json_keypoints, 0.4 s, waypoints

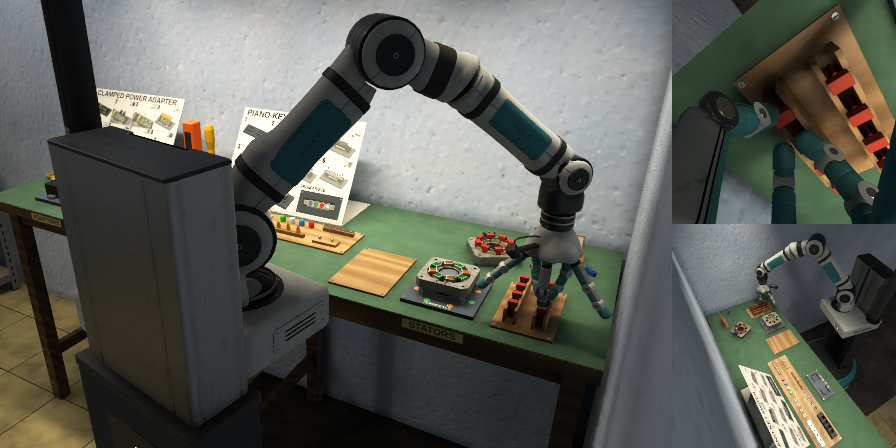R 523 -352 75, 0 0 -100, 98 19 0, 20, tips 0 -20 146, 112 -36 130, 10 14 146, -10 14 146, -110 -36 132. Base. Camera -477 -632 644, 72 57 -40, 62 -78 0
{"arm": {"points": [522.9, -352.4, 195.0, 503.5, -355.9, 74.9, 543.1, -348.3, 75.1], "thumb": [0.0, -20.1, 145.9], "index": [112.4, -36.1, 129.5], "middle": [9.9, 13.9, 145.6], "ring": [-10.3, 13.9, 145.8], "little": [-110.4, -35.6, 131.5]}, "base": [0.0, 0.0, 0.000]}

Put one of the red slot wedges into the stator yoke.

{"arm": {"points": [524.4, -352.7, 174.4, 506.5, -355.7, 54.4, 542.9, -349.0, 54.5], "thumb": [0.0, -18.0, 145.8], "index": [111.5, -36.7, 130.0], "middle": [10.0, 14.0, 145.8], "ring": [-9.9, 13.9, 146.0], "little": [-111.2, -35.7, 130.8]}, "base": [-0.1, 0.1, 0.000]}
